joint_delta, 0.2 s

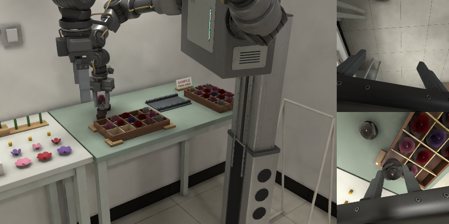R joints 72 57 -101 109 -68 -17 79, 416 -383 118, 0 0 -100, -87 49 0, 40. L joints 129 30 -128 93 -72 33 146, 555 304 453, 0 0 -100, 0 100 0, 110. Torso joints 934. Base. Camera 627 1109 738, -30 -86 -40, -95 33 1

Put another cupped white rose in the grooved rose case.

R498493501508498495503498 L500499501501500500502500 B500500500
